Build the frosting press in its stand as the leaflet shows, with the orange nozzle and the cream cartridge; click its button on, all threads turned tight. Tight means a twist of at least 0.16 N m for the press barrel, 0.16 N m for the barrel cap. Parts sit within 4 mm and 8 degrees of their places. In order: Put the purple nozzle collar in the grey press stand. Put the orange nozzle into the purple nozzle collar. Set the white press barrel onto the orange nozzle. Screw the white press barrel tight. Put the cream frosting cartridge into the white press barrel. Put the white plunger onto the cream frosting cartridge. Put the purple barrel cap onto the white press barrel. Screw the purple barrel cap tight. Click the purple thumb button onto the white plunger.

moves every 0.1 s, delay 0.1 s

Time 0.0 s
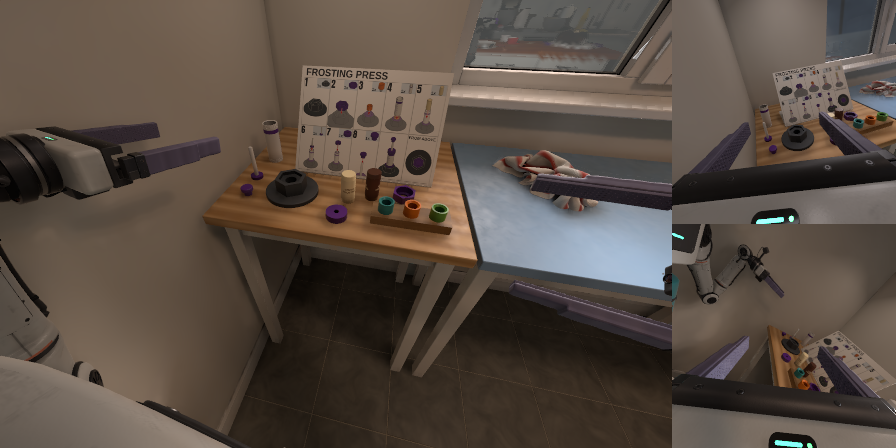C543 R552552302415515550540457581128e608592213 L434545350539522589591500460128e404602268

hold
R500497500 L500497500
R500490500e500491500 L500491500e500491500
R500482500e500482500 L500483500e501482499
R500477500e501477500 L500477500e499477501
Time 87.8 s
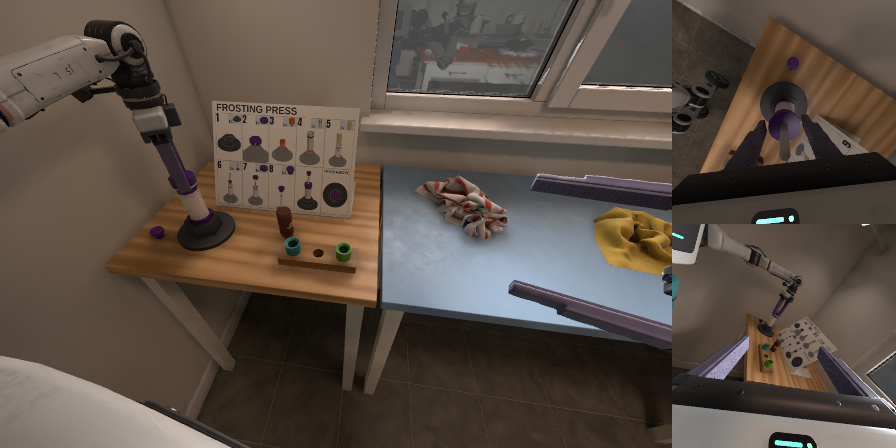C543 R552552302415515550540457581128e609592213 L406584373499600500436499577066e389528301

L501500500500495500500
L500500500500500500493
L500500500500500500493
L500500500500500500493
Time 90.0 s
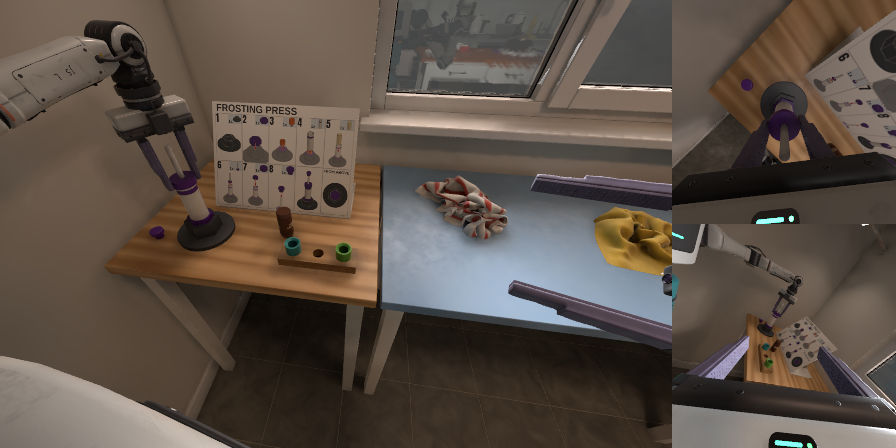C543 R552552302415515550540457581128e608592213 L407585374499600501580500561054e389529301

L500501499498556500500
L499501499498557501500
L499501499499557501500
L499501499499557500500
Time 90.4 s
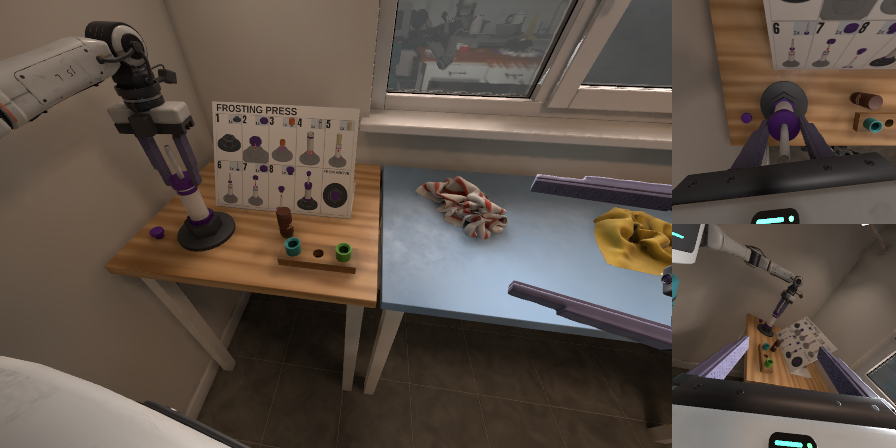C543 R552552302415515550540457581128e608592213 L407585374499600500598501480054e389530301

L499501499499556500500
L500501500499556501500
L500501500499557501500e501496499
L500501499499557500500
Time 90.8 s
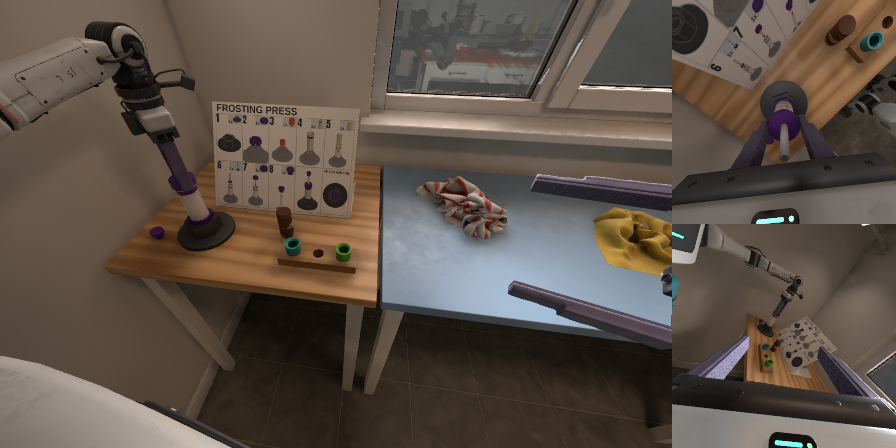C543 R552552302415515550540457581128e608592213 L407585374499600500549501413054e389529302

L499500499499557500500
L499500499499557500500
L500500500499556500500
L500500500499556501500
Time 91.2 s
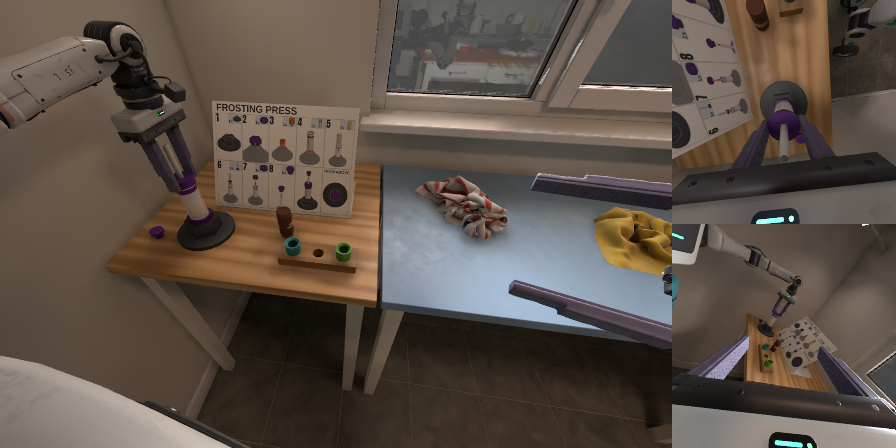C543 R552552302415515550540457581128e609592213 L407585374500600500466500406054e389529301

L500500499499557501500
L500500499499556500500
L500500499499552500500
L500500500499544500500
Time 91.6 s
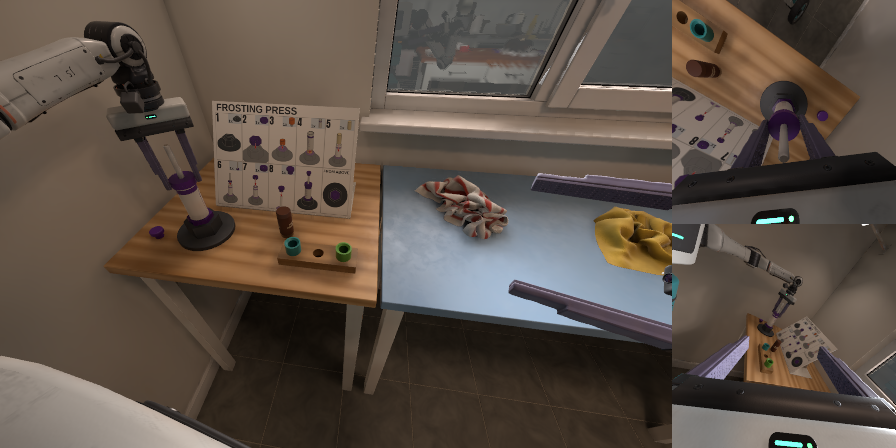C543 R552552302415515550540457581128e609592213 L407585374499600500408500462054e389530301

L500500500499526501500
L500500500500509501500
L500500499500502500500
hold
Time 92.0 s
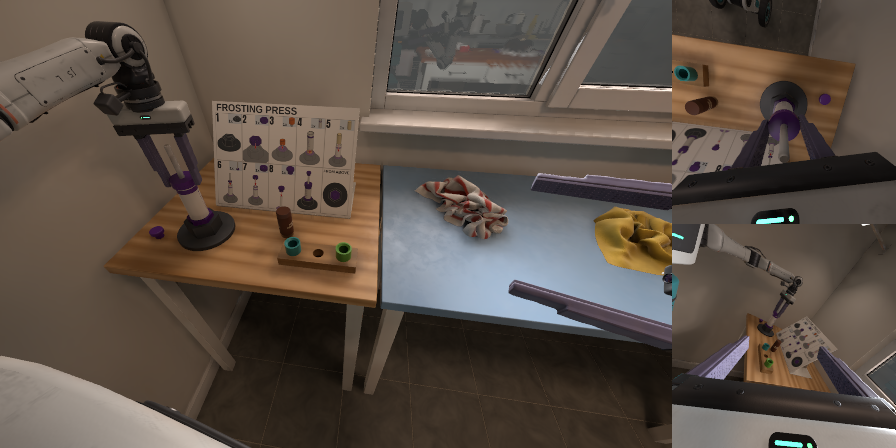C543 R552552302415515550540457581128e609592213 L407585374499600501401499485054e389530301

hold
L500500500499500501512
hold
hold
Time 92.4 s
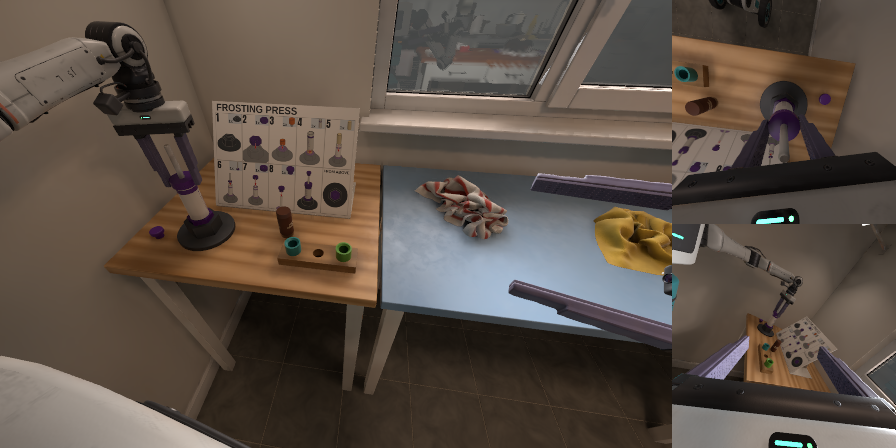C543 R552552302415515550540457581128e608592213 L407585374499600500401499485054e389530302

L499500499500500500500
hold
hold
L501500501500497500500
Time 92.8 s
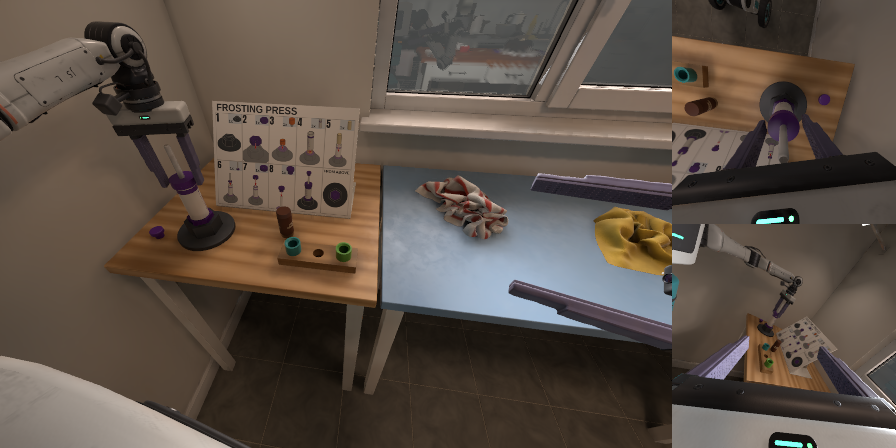C543 R552552302415515550540457581128e609592213 L406585373499600500401499485066e389530301

L501500501500483500500e501496500
L500500500500468500500
L500499500500455500500
L500500500500448500500
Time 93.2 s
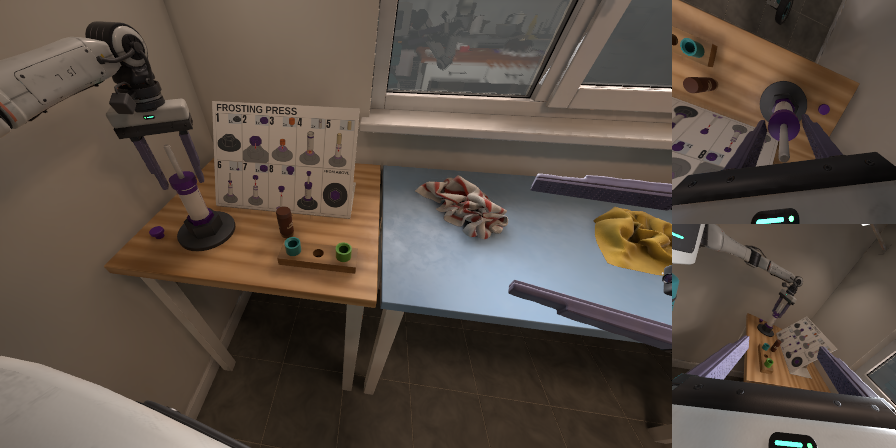C543 R552552302415515550540457581128e609592213 L407585374499600500417499444066e389529302

L500501500501445500500
L500500500501444500500
L500500500501444500500
L500500500501444500500
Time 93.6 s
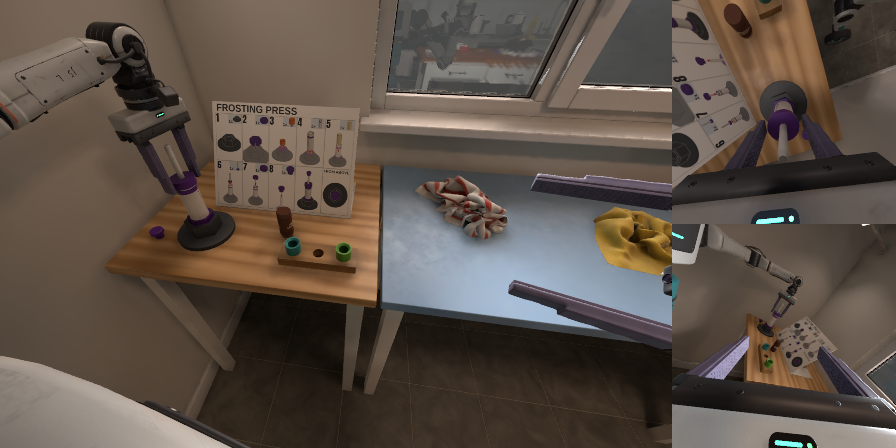C543 R552552302415515550540457581128e609592213 L407585374499600500487500401066e389530302

L500500500500444500500e500496498
L500500500500443499500
L500499500501444500500
L500500499501445500500
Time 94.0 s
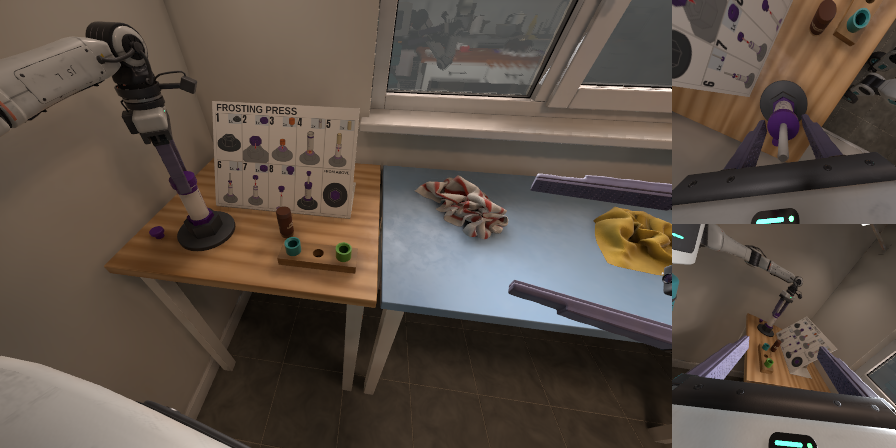C543 R552552302415515550540457581128e608592213 L407585374499600500566501425066e389529302

L500500500500449500500
L500500500500456500493
L500500500500473500500
hold
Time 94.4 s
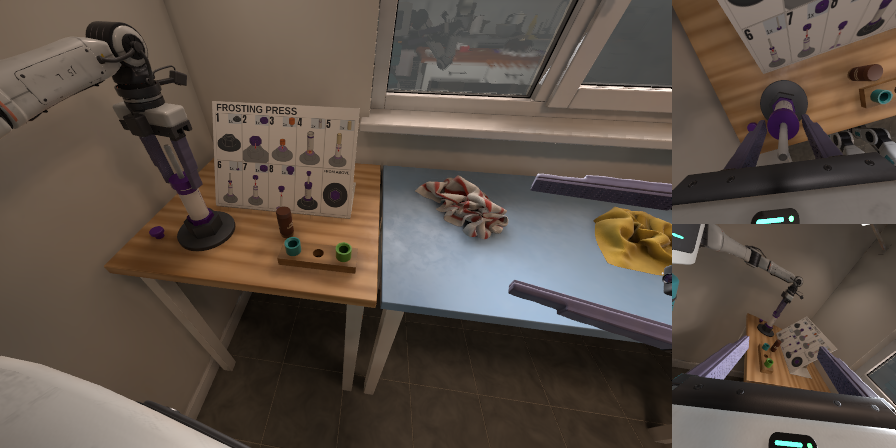C543 R552552302415515550540457581128e608592213 L407585373499600500597501477066e389529302

hold
hold
L500500500500500500493
hold
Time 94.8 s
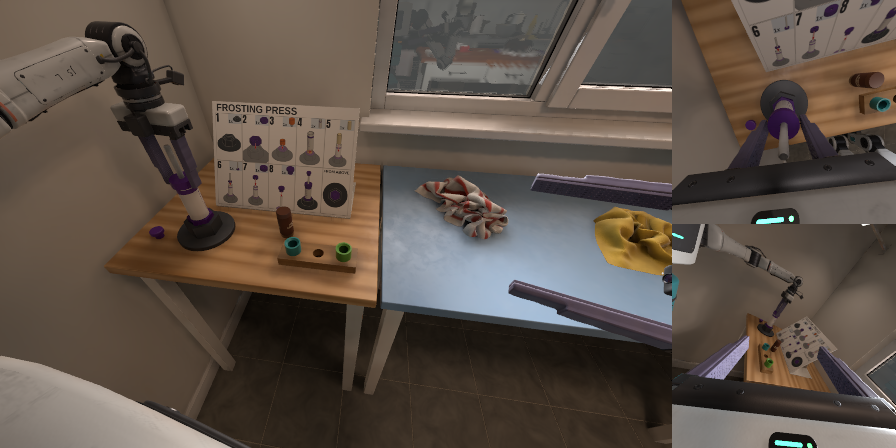C543 R552552302415515550540457581128e609592213 L406585373499600500598501478054e389529302

L500500500500500500493
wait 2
L500500500500503500500
L500500500500515500500
L500500500500530500500
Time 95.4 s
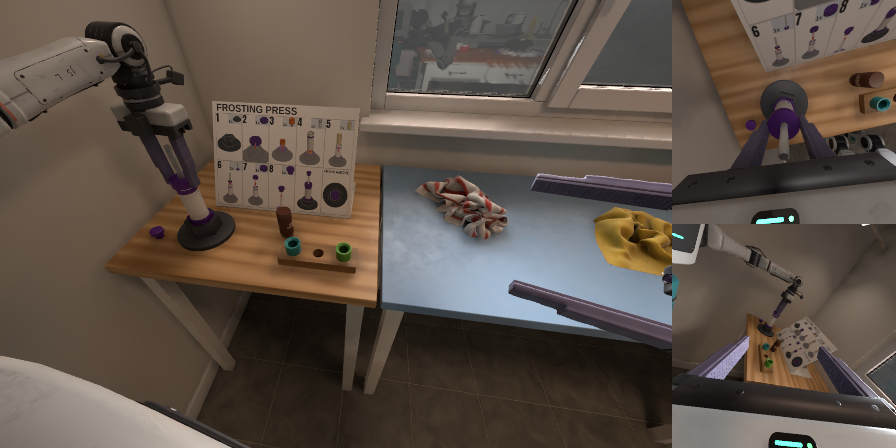C543 R552552302415515550540457581128e609592213 L406585373499600500596501474054e389529302

L501500500500541500500
L501501500500548500500
L501501500500551500500
L500501500499551500500
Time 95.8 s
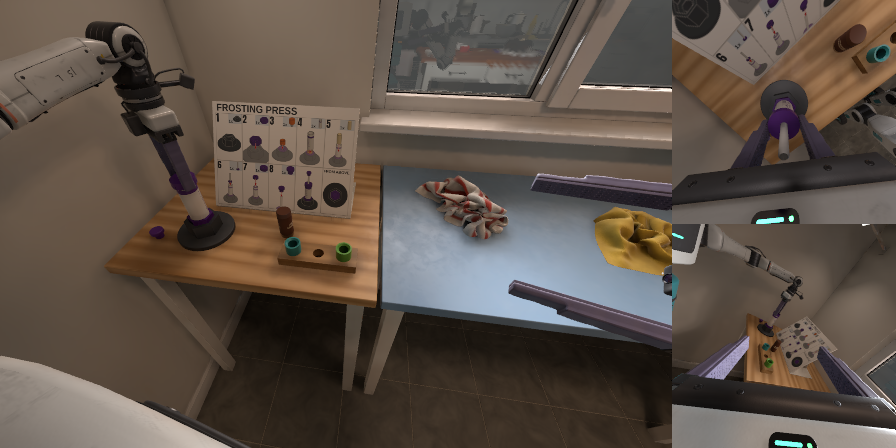C543 R552552302415515550540457581128e609592213 L406585374499600500561501421054e389530302

L500501500499551500500e501496501
L501501499499551499500
L501501499499547500500
L501501499499541500500
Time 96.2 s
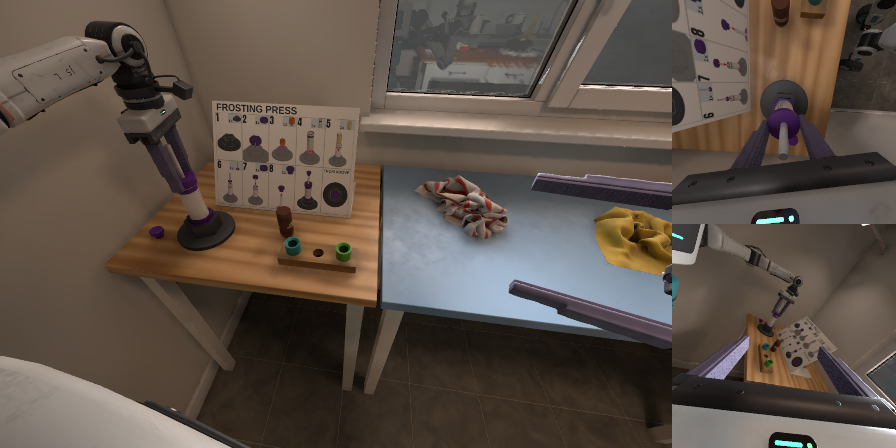C543 R552552302415515550540457581128e609592213 L406585374499600501490501401054e389529301

L500501499498533500500
L500501499498525500500
L500501498499521500500
L500501498499520500500
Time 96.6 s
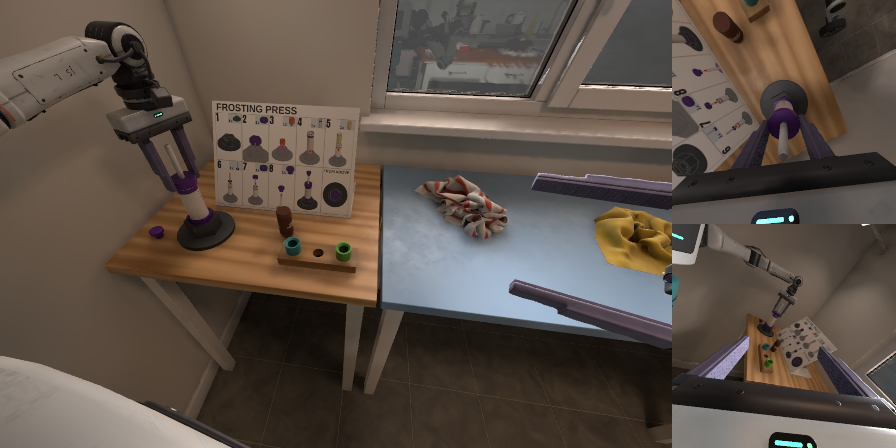C543 R552552302415515550540457581128e609592213 L407585374499600501448500415055e389529301

L500501499499522500504
L500501499499522500500
L499500500499521500500
L499500500499520500500
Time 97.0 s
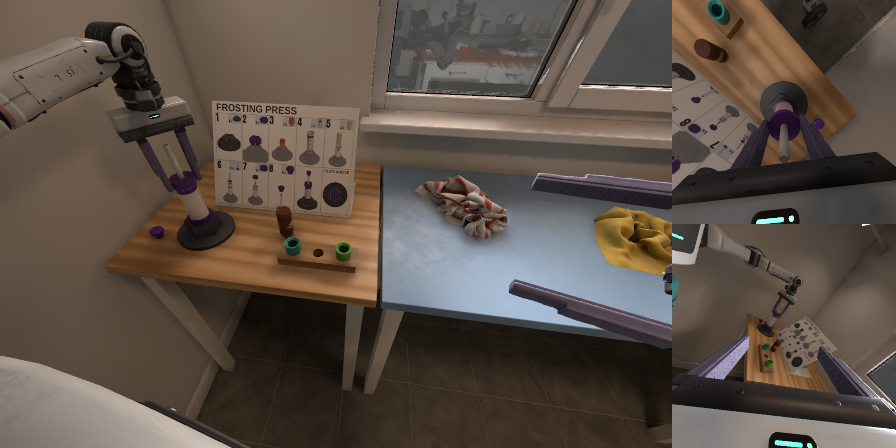C543 R552552302415515550540457581128e609592213 L407585374499600500425500433055e389529302

L500500499500513501500
L500500499500506501500
hold
hold
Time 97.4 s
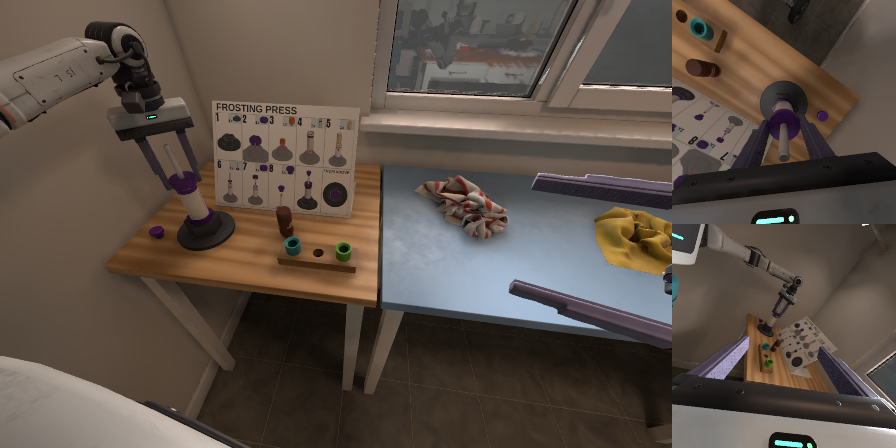C543 R552552302415515550540457581128e609592213 L407585374499600500417500445054e389529301

L500500499499511500492
L500500499499520500500
L500500499500523500500
L499500500500523501500
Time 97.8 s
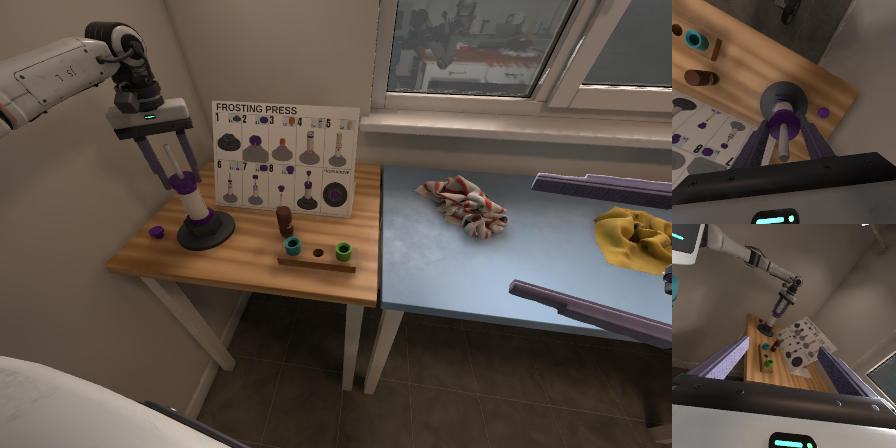C543 R552552302415515550540457581128e609592213 L407585373500600500408500461054e389530301

L500500500500524501500
L500500499499524501500
L500500499499516501500
hold
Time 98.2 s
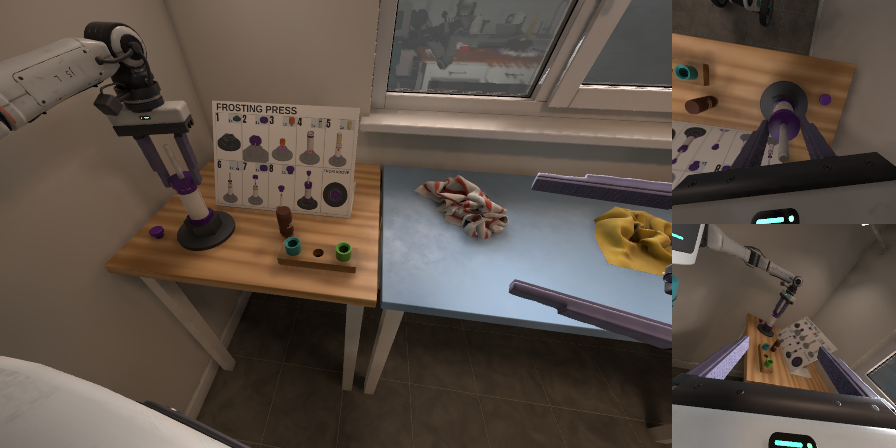C543 R552552302415515550540457581128e609592213 L407585373500600500401500490055e389530302

hold
L500500500500502500517
hold
hold
hold
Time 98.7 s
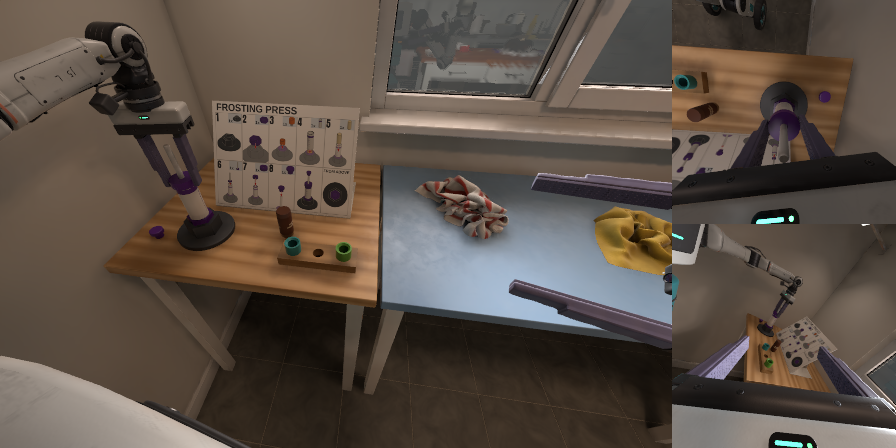C543 R552552302415515550540457581128e609592213 L407585373499600500400499492054e389530302

hold
hold
hold
hold
L498489501500499500500
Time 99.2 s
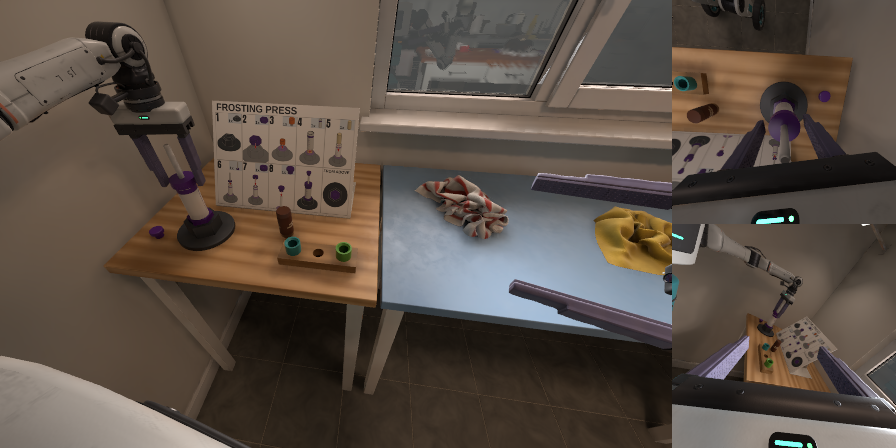C543 R552552302415515550540457581128e609592213 L407585373499600500400499493071e389530302

L495479503501494500497
L488477508505479502500e500488498
L480479512508463504500
L475481514511456503500
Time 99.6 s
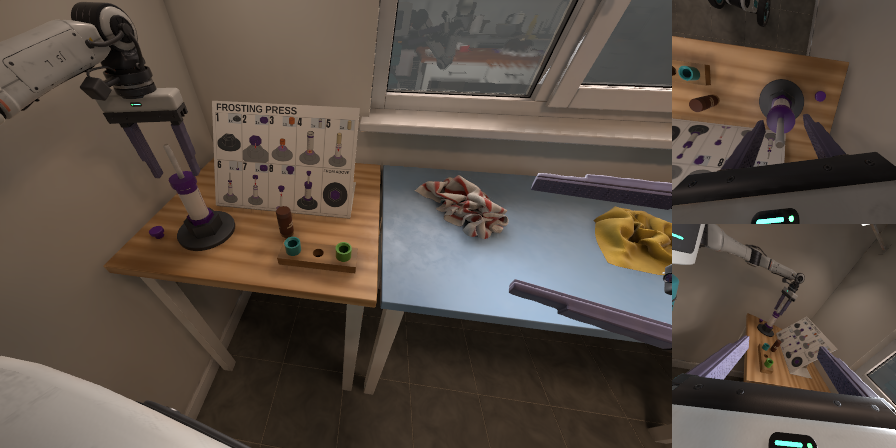C543 R552552302415515550540457581128e609592213 L403577376497600504404498471069e390526301

L473483515512454502500
L475489512514454500500
L478496508515454498497
L481504502516455497500
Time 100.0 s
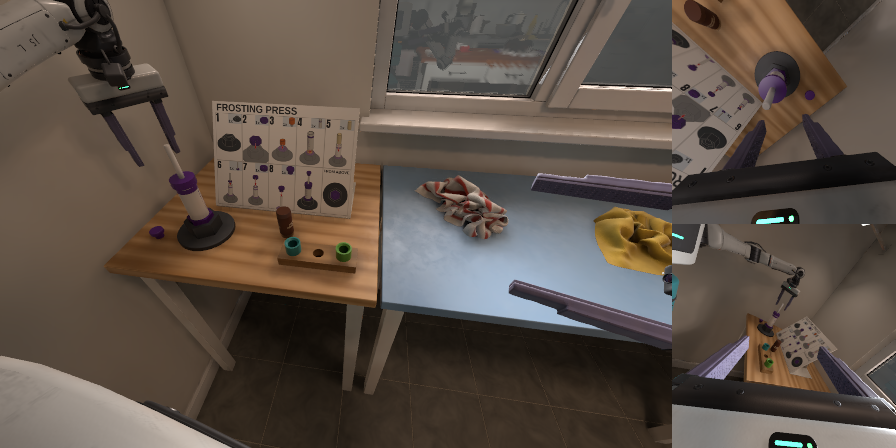C543 R552552302415515550540457581128e608592213 L392571381487598518445508417065e386526298

L485510499517455496500
L488515497518455493500
L490518494519456491500
L492522492520457490500
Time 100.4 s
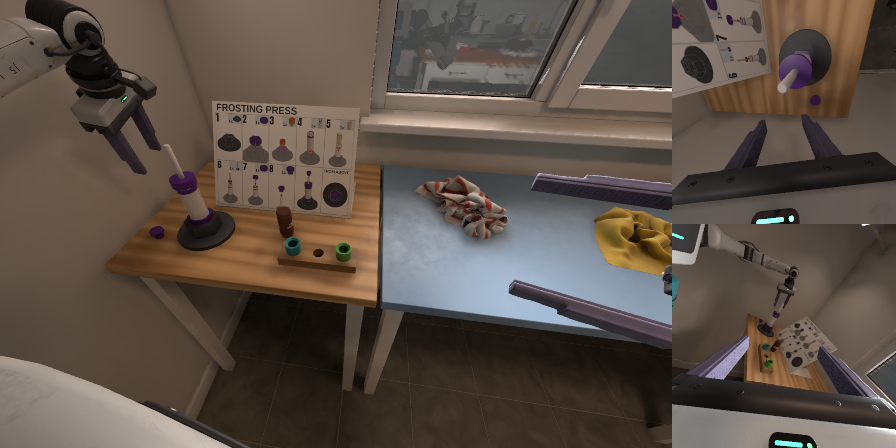C543 R552552302415515550540457581128e609592213 L385576380478592531510534406065e377532289

L493525490521458489497
L494527488521459487500
L494529487522460485495
L494530487524461484500
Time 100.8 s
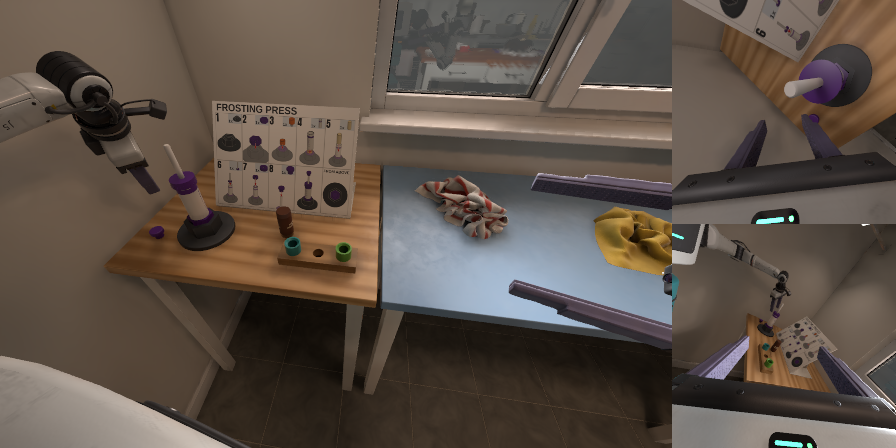C543 R552552302415515550540457581128e609592213 L382587376469585543567552446065e370537278

L494529487525462483500
L494529487526463481500
L495529487526464480500
L495528488526467480500
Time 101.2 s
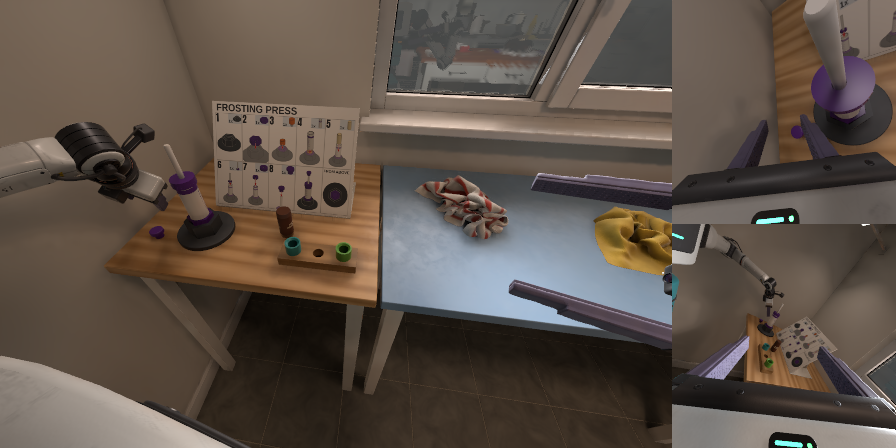C543 R552552302415515550540457581128e609592213 L380600370461574555591539512060e367538269

L495526489525470480500
L496520491520477484500
L497513494513485489500
L499506497507493494500
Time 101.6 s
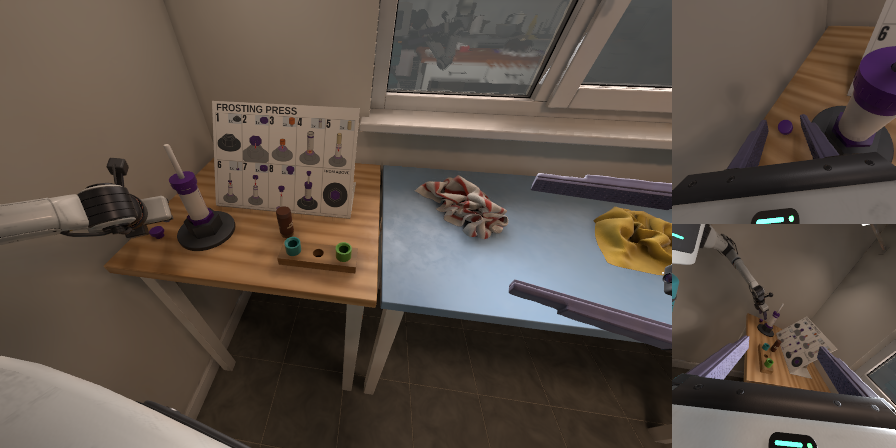C543 R552552302415515550540457581128e609592213 L378610366456565562584505554060e366539267

hold
hold
hold
L497508504500499500494
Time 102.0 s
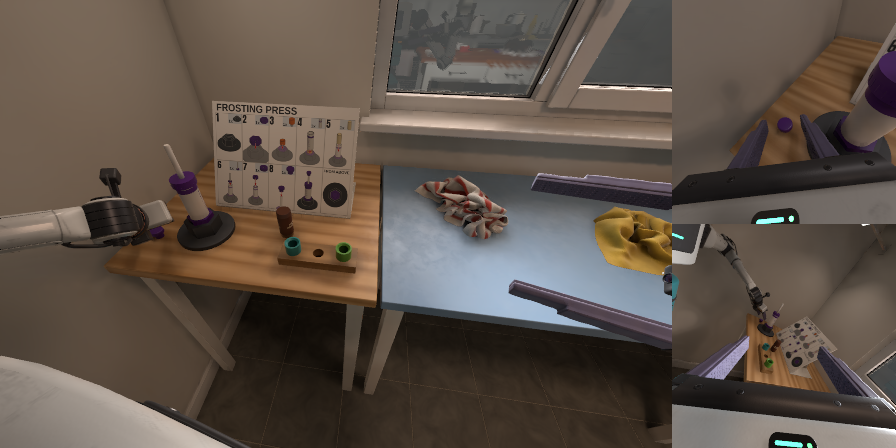C543 R552552302415515550540457581128e609592213 L378611365456564563582500557060e366539267

L494516507500499500491
L494518508
L495516507499500500485
L496513506
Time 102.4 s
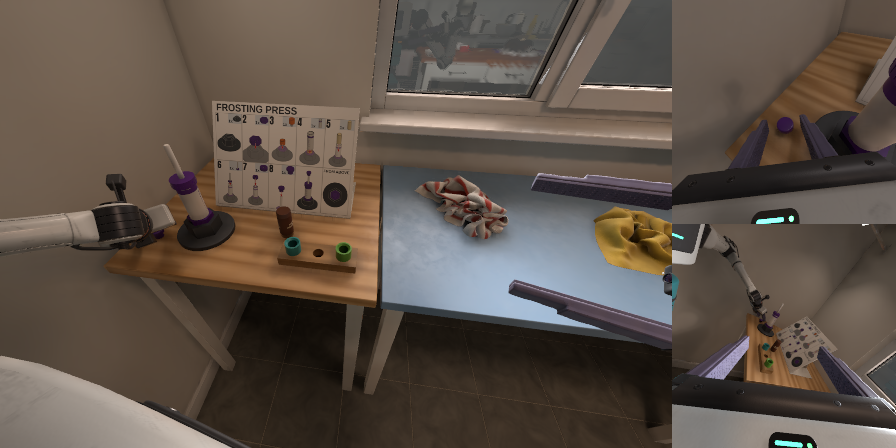C543 R552552302415515550540457581128e609592213 L376617368455564562581500558045e368540271

L497510504
L498505502
hold
hold
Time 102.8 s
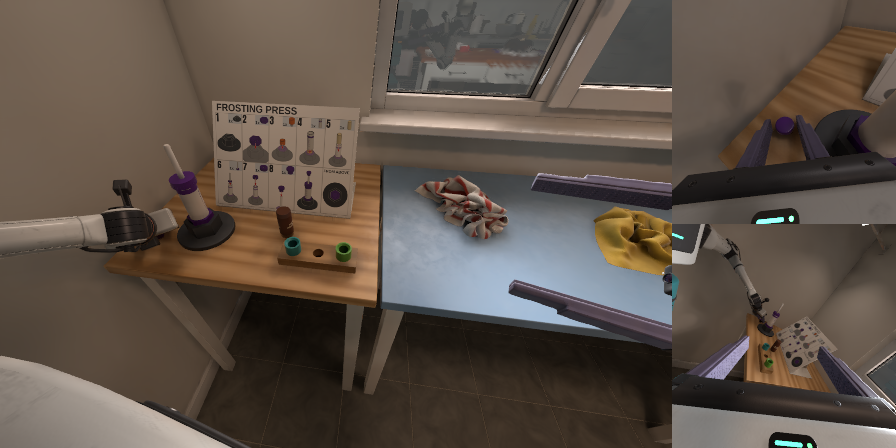C543 R552552302415515550540457581128e609592213 L374620370455565562581500558045e368540273

L500500500500500500478
hold
hold
hold
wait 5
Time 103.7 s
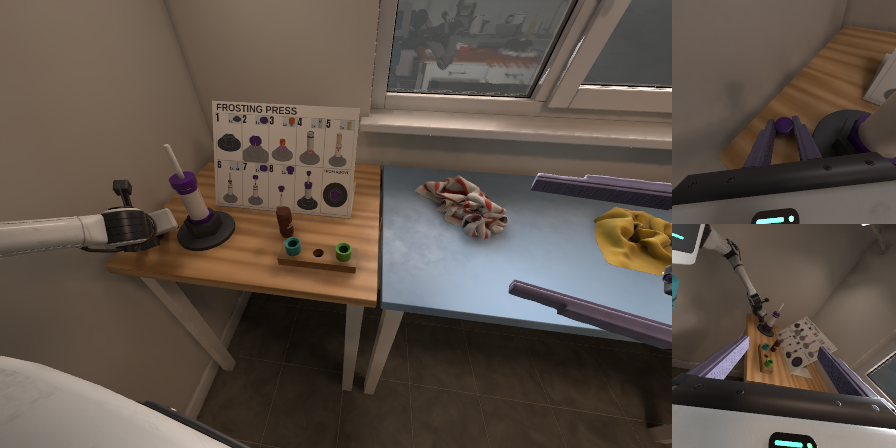C543 R552552302415515550540457581128e609592213 L374620370455565562581500558032e368540273

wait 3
L502488499
L505474498500501500500
L509461495500502500500
L512454493500502500500
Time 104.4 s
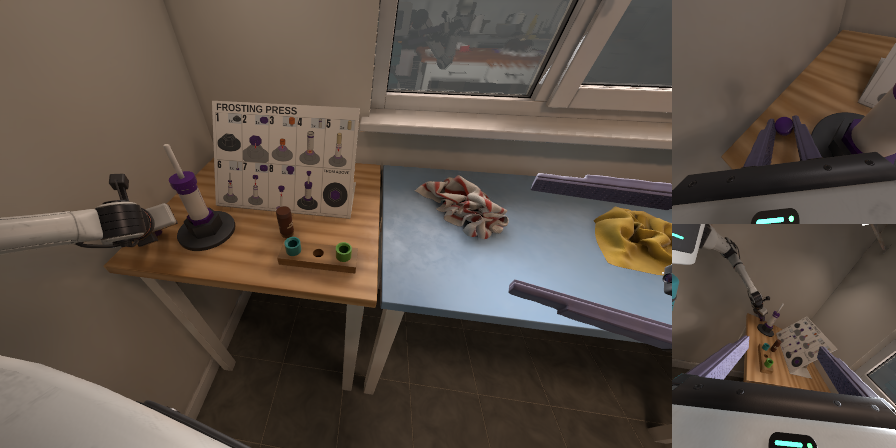C543 R552552302415515550540457581128e609592213 L376613369456565562582500557032e366539269

L513449493500502500500
L513448493500503500500
L514449493500503500500
L514449493500503500500
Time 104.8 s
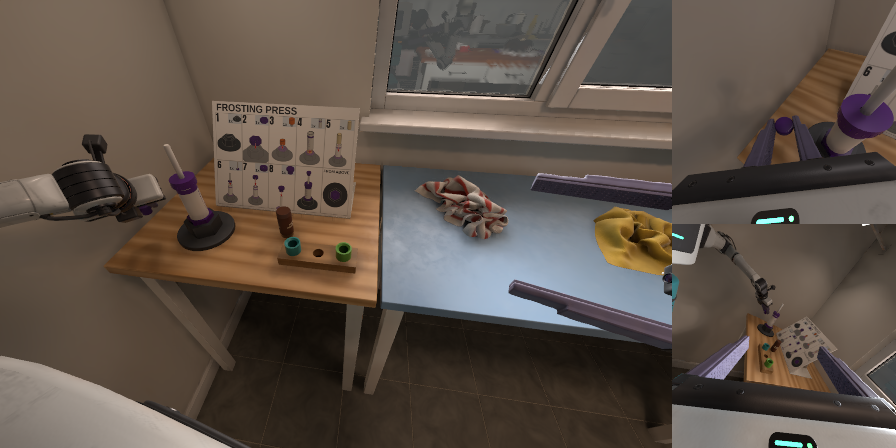C543 R552552302415515550540457581128e609592213 L382590366459565564584500554032e365537262

L514448493500503500500
L514448494500503500500
L517449496500503501500
L520452501500504501500
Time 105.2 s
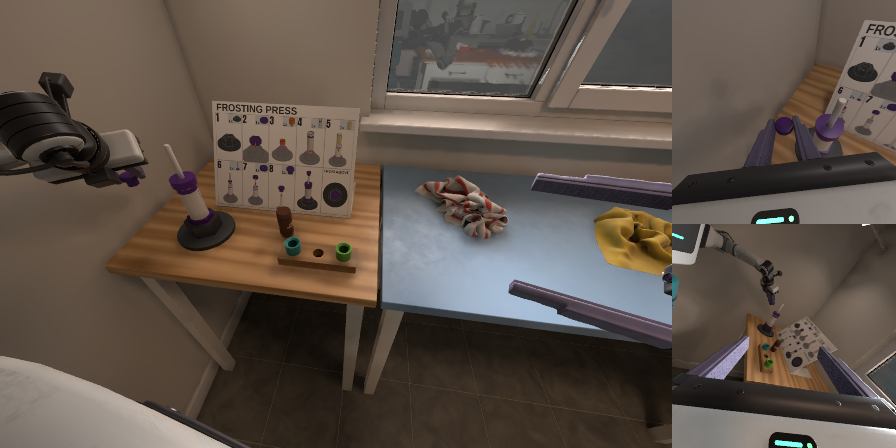C543 R552552302415515550540457581128e609592213 L388567363462565566587500550032e365537264

L526461512500504500500
L530472522500503500500
L530485526500502500500
Re500500500 L525496525501502500500e515493528
